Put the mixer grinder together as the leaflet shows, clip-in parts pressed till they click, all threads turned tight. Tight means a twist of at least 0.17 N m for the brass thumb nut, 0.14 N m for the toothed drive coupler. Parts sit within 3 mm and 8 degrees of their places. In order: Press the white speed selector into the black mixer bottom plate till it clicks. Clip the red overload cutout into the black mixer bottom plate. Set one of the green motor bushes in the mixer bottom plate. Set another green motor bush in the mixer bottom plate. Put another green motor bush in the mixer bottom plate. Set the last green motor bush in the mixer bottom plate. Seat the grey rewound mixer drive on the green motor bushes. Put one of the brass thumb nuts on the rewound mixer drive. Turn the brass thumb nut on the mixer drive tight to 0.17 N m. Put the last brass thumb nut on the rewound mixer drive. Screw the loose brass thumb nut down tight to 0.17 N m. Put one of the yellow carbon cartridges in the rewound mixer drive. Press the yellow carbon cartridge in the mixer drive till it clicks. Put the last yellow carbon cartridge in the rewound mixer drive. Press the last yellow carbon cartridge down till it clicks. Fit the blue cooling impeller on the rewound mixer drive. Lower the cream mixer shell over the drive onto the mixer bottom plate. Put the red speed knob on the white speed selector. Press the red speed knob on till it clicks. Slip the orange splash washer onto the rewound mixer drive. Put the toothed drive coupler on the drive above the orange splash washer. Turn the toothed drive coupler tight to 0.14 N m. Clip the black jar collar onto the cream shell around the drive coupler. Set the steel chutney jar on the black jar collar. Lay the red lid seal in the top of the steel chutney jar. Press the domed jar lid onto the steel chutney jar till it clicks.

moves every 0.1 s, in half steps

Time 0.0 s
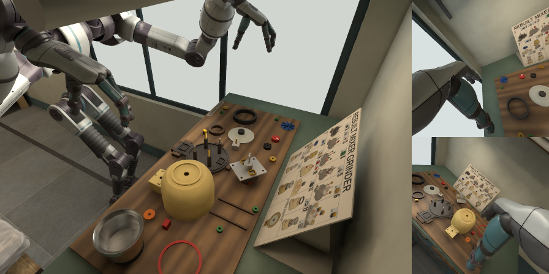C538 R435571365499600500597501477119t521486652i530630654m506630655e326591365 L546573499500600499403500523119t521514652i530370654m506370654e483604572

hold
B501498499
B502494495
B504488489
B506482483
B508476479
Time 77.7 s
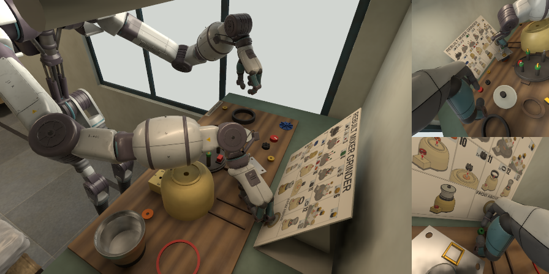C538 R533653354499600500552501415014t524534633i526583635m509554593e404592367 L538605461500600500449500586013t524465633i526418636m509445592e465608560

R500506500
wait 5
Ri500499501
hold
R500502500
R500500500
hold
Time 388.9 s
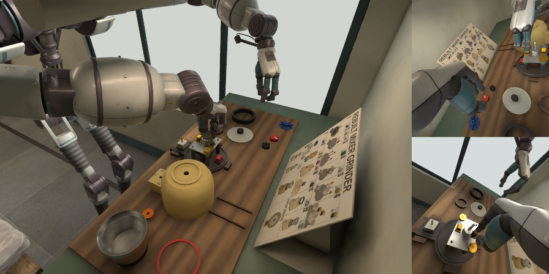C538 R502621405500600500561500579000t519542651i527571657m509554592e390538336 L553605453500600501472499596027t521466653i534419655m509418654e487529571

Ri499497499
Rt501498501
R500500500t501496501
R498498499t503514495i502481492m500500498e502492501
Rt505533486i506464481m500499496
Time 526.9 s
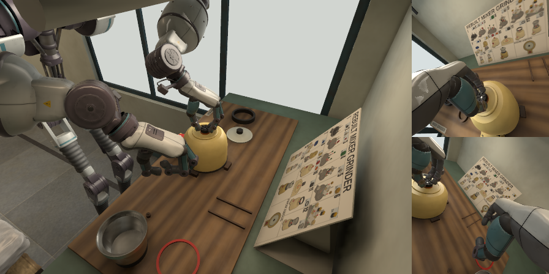C538 R475607349499600500600501503022t524529633i525588635m509554593e343519318 L496612410501600502400500505023t522467653i534424655m509423654e492514512

L499504502498624503500i499507498
L499502502498618503500e501494613
L498504503496610503500e497494595
L499504502496596503500
L499504502498584503500
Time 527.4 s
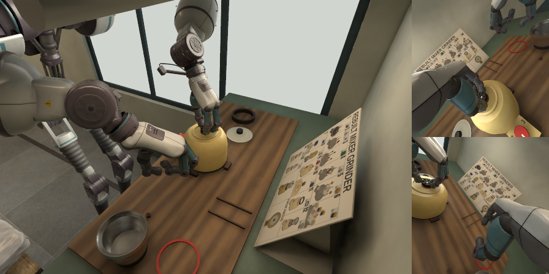C538 R475607349500600500600500503022t524529633i525588635m509554593e343518318 L496612410501600501446500584023t522466653i534423655m509423654e492510536

L499504502500570504500e499504531
L499504502500560504500
L501504503498552503500
L501504503498546503500
L501504503499544502500
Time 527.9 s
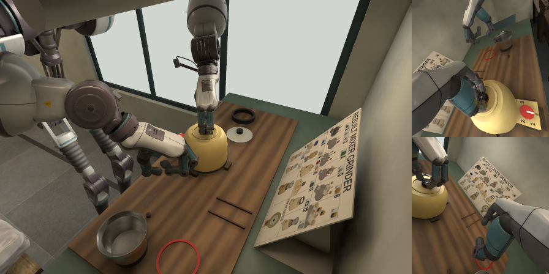C538 R475607349499600500600501503022t524529633i525588635m509554593e343518318 L496612410501600500491500600023t522466653i534423655m509423654e492510540

L499504502501546503500
L501506503501550503500
L501504503503558504500
L499504502501566503500
L499506502501574503500e508572470
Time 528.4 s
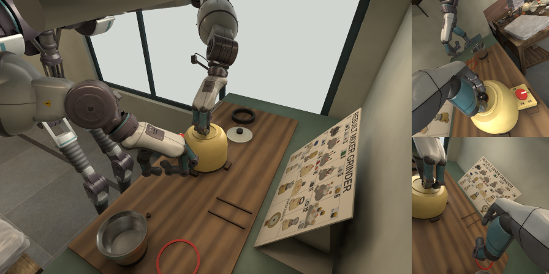C538 R475607349499600500600501503022t524529633i525588635m509554593e343518318 L496612410501600500540499592022t522466653i534423655m509423654e494527541

L499506502503586504500
L499504502503588504500e505548429
L499504502503560504500
hold
Lt496491498i498509497
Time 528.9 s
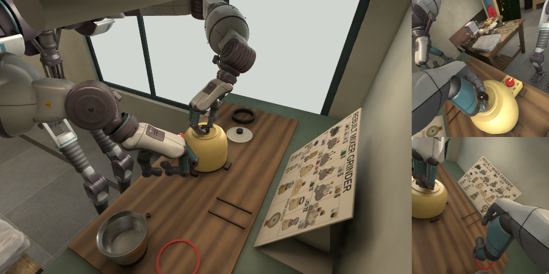C538 R475607348499600500600501503022t524529633i525588635m509554593e343518318 L496612410501600500578500563022t525466653i534423655m509424654e495536530

hold
L500504504i499508497
L500502504t498496499i500504499m500501499
L501500507t501500500i501500500m500501500
L501498507500484500500t501501500i500499500m500499500
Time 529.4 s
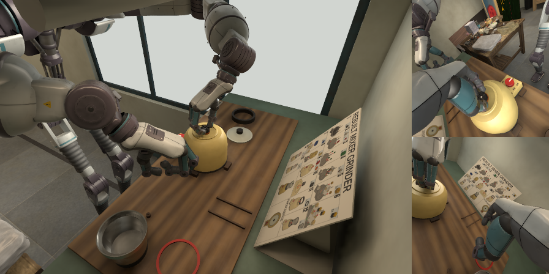C538 R475607348499600500600501503022t524529633i525588635m509554593e343518318 L496612410501600500577499563024t525467653i535421655m509423654e495536530

L501500507500458500500e498482540
L499500506500436500500t500501500i499499500m500499500
L499500506500428500500t500502500m500499500e495456554
L500500504499428502500t500504500i500496500m500498499
L501500503499430502500t500503500i500496500e492432530
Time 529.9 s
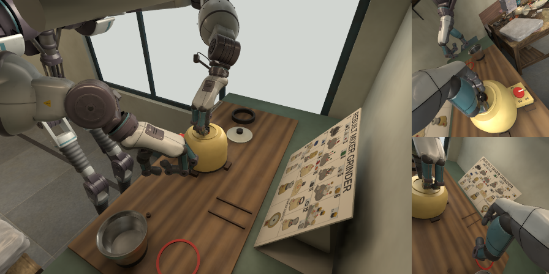C538 R475607349499600500600501503022t524529633i525588635m509554593e343518318 L496612411500600501534499594032t525470653i534418655m509417655e494528540

L502500501497434501500t500501500
L500500500498440499500t500499500i500499500
L497500501498446499500t500498500e491446500
L496498500500448500500e495478504
L497502501500448500500m500502499e501520510
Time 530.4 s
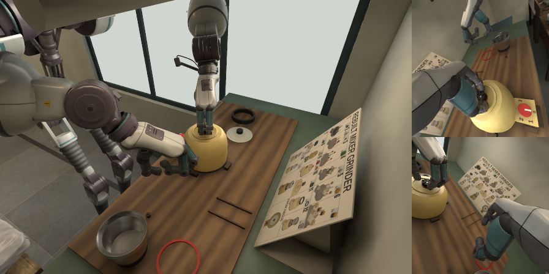C538 R475607349499600500600501503022t524529633i525588635m509554593e343518318 L495612411500600501486499599032t525469653i534417655m509417654e492514542

L500502500500450500500e505544516
L502502501500464500500m500503499
L502500501500482500500m500503499
Lm500503499e501510503
Lm500503499
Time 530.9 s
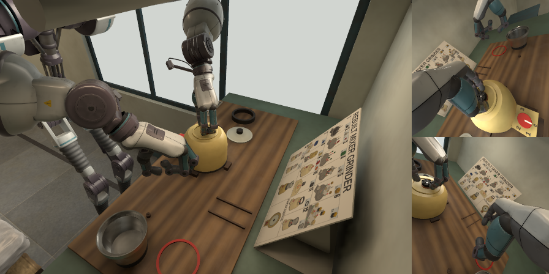C538 R475607349499600500600501503022t524529633i525588635m509554593e343518319 L496612411500600501466499594031t525469653i534417655m509418653e493520544

hold
hold
L499500502500498500500t496498500i500506499m500499501
L497500501t496496500i500508499m500498501
hold
L498502499500502500500t499496500i499501499
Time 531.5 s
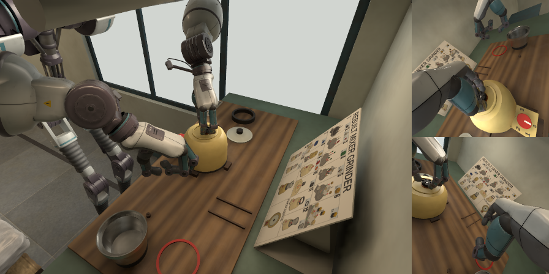C538 R475607349499600500600501503022t524529633i525588635m509554593e343518319 L495612410500600501466499594026t522465653i535421655m509417654e493521544

L500500500500504500500t500496500
L499500502500508500500t500501500i499502500
L501500503500520500500t501488497i499509498m500506498
L502502501500534500500t502475491i498516495m499513495
L502500501500544500500t504466487i497521493m499517493
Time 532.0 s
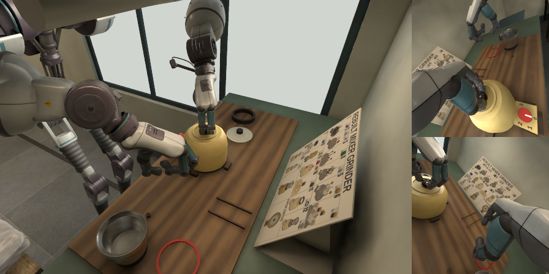C538 R475607349499600500600501503022t524529633i525588635m509554593e343518319 L495612411501600501482499598021t523462652i534422654m508419654e493520544

L500500500499548502500
L500500500499550502500t501468487
L500500500499550502500m500515494e505538496
L500500500500552500500t497469487
L501500498500548500500
